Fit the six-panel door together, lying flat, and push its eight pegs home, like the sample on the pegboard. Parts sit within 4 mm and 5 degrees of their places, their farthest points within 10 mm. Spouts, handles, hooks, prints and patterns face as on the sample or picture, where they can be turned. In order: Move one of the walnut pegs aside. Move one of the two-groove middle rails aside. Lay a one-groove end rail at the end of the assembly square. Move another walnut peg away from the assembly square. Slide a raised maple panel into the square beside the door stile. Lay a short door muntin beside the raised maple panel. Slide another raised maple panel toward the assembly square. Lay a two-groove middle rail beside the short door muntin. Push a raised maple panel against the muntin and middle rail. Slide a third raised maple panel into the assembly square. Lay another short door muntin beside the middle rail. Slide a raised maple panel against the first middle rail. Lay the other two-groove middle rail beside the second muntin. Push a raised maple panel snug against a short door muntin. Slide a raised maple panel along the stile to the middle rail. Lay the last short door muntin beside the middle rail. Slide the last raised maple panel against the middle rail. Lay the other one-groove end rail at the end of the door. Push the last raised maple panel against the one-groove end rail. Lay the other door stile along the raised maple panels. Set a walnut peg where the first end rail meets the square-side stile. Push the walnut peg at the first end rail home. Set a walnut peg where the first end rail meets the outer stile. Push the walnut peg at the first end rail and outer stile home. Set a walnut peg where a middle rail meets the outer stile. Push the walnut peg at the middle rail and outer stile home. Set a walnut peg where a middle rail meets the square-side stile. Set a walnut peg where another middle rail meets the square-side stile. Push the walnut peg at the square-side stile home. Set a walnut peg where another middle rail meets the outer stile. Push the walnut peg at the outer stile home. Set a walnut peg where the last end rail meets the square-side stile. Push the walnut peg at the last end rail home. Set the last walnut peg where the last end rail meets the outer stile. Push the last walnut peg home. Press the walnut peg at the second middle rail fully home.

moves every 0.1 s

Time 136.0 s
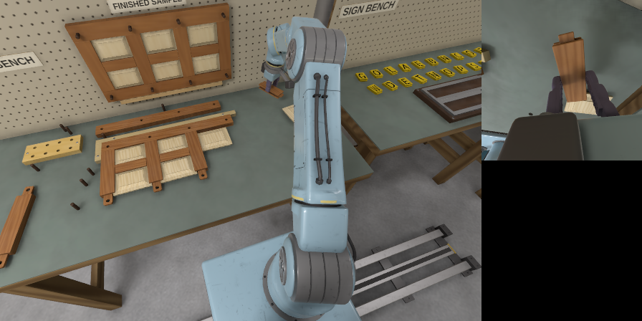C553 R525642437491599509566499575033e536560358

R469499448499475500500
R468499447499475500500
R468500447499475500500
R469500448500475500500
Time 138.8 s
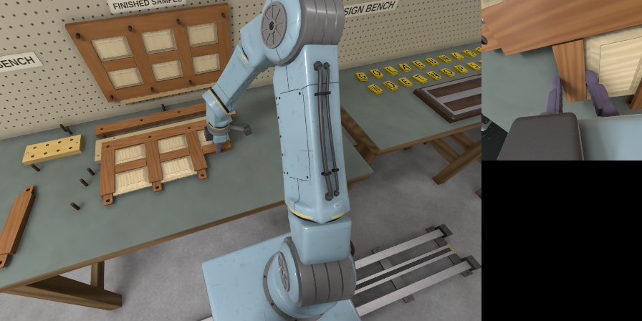C553 R479654374489599496469500595033e520539339

R500500502500501500510
R500500501500501500506
R500500501
hold
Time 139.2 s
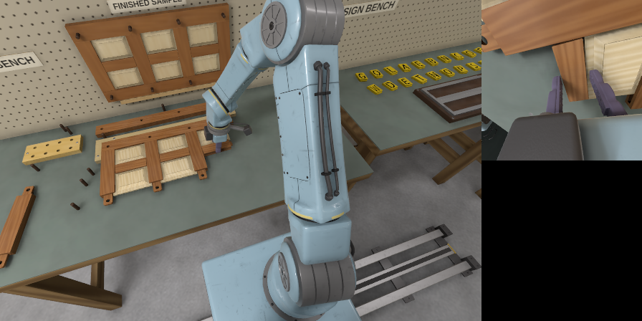C553 R479653374489599496470500595039e520539339

hold
hold
R500491500
R501482500
R506477503500505500500
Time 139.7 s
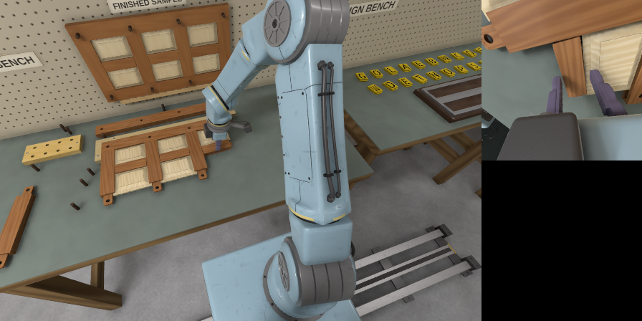C553 R480649374489599497470500595039e522537337

R512479508500512499500
R521487515500521499500
R528496520500529499500
R532500524500532499500
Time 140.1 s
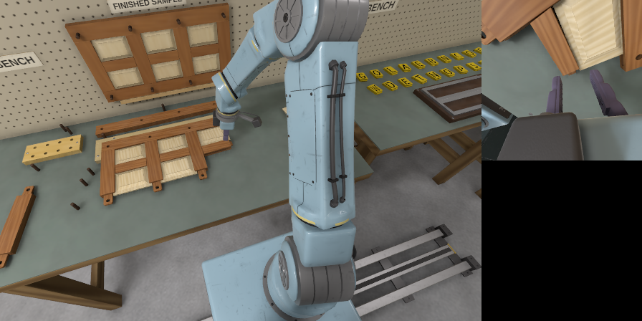C553 R488644380489599500500500600039e525534333

R532500524500532498500
R532500523500532498500
R532501523500532499500
R532501522499531499500
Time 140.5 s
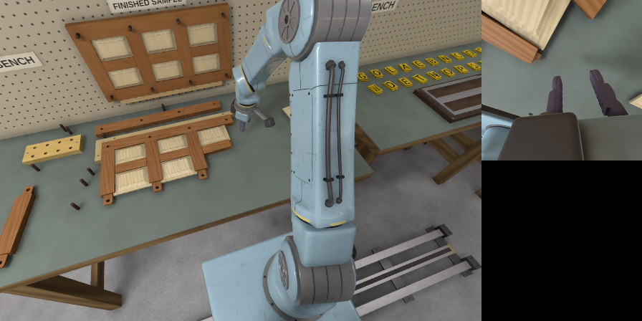C553 R503644390492600505547500588039e526535334

R532500522499531499500
R532500523499532498500
R532500523499532498500
R531500522499532499500
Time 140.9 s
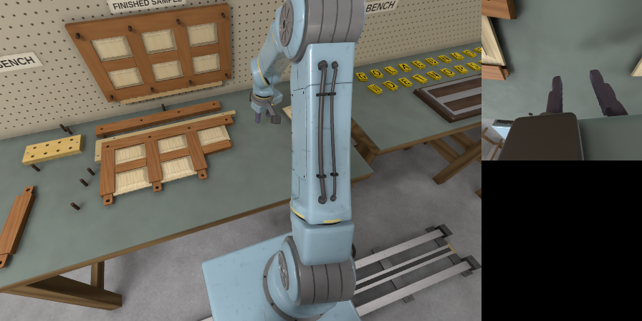C553 R517644400496600506583500556039e527537338

R532500522499532499500
R533501523499532499500
R531501523499531499500
R532500522499532500500
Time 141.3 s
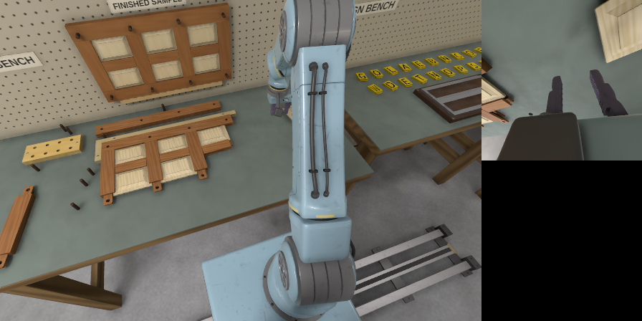C553 R531644410499600505600500510039e527542343

R532500522499532500500
R533500522499532500500
R532500522499532500500
R532500522499532500500
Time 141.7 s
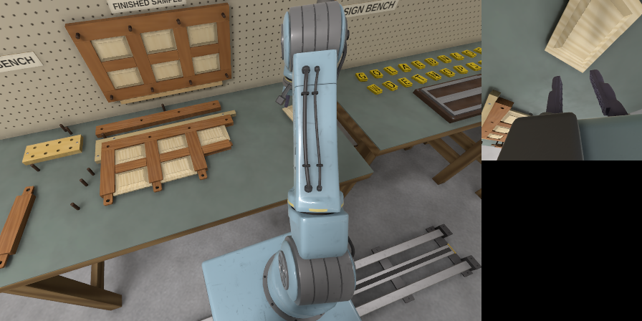C553 R545643419501600503592500461039e529549350

R532501522499531500500
R532501523499531500500
R532501523499531501500
R534505524499529501500
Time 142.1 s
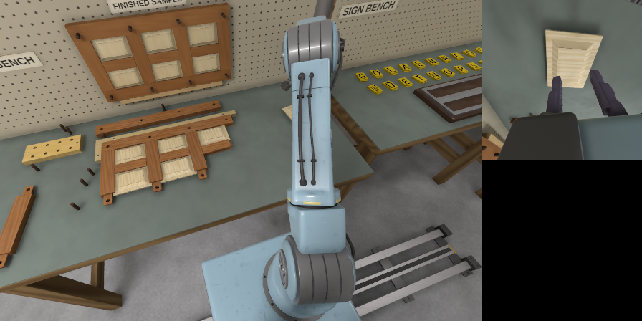C553 R560644429501600501564500423039e534560358

R536509524500525501500
R529511520500516500500
R519510513500506500500
R508507506
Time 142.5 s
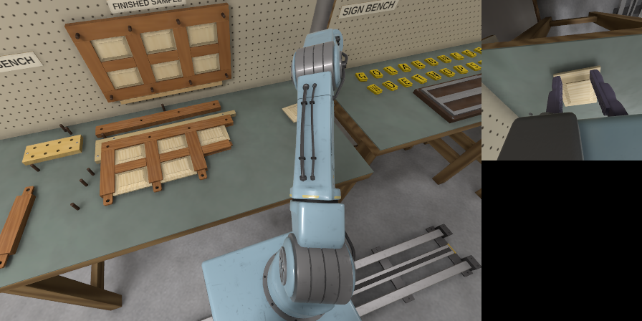C553 R572648437500600500542500409039e541574365

R503503502
hold
hold
R499507499500500500509
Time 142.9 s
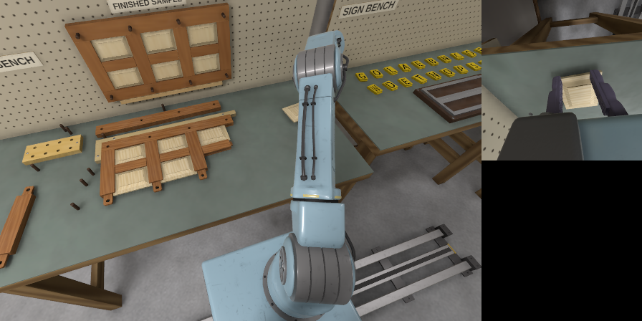C553 R573648438500600500543500410039e542575365

R498514499
R499518499
R499516499
R495510498
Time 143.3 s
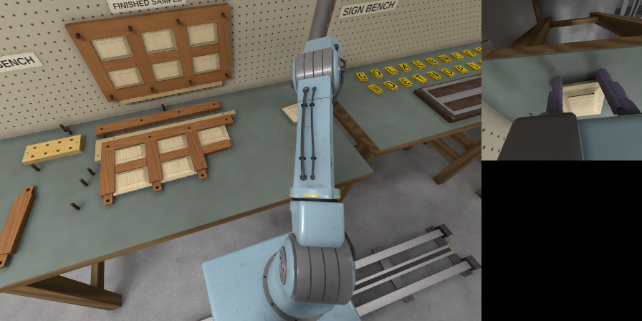C553 R572655437500600500543500409048e542577366

R490503496500499500500
R485500494500496500500
R480500494500492500500
R470500491500486500500
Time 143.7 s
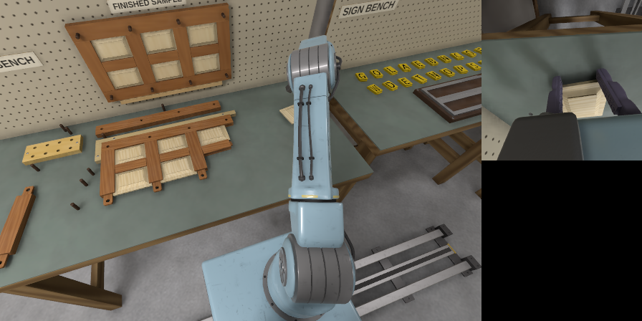C553 R566656435500600500548500412048e538574365

R462499487500481500500e476481491
R458499483500479500500
R459500480500478500500
R462500476500479500500
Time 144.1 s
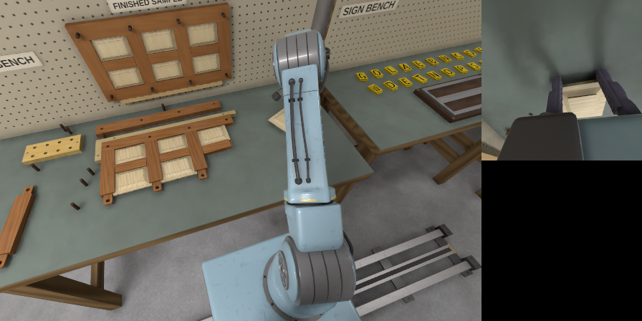C553 R551656430500600500569500428048e528564360

R464500472499481500500
R467499469499483500500
R471499466500486500500
R474500463500490500500
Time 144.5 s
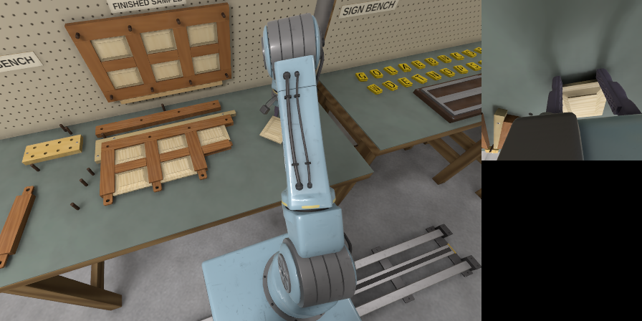C553 R534656415500600500588500452048e521554353

R478500462500494500500
R480500461500499500500
R482499458499503500500
R486499460499508500500
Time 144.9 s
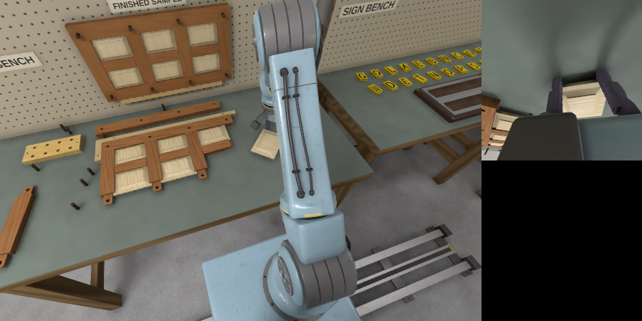C553 R525656398500600500589500455048e516544343

R489500464500512500500
R491500473500511500500
R493500480499509500500
R494500480499512500500
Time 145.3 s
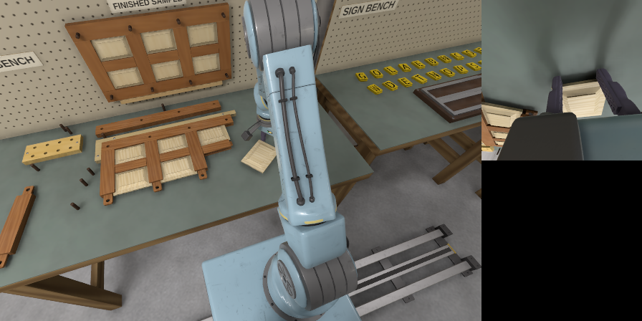C553 R520656385500600500581500441048e512539337

R492500476500516500500
R488499472500521500500
R485500469500524500500
R481500468500526499500
